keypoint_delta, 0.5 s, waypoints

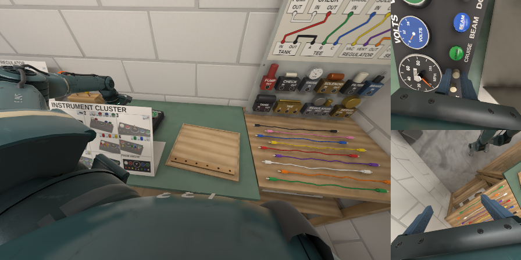R 553 133 -81, 0 100 0, -86 0 52, 110. L -400 499 552, -1 100 0, -32 0 -95, 23. Base. Head 31 47. Camera 572, 0 73 68, 100 0 0

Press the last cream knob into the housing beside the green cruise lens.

R500500500 L500450500499500499499500499 B500500500 E499500
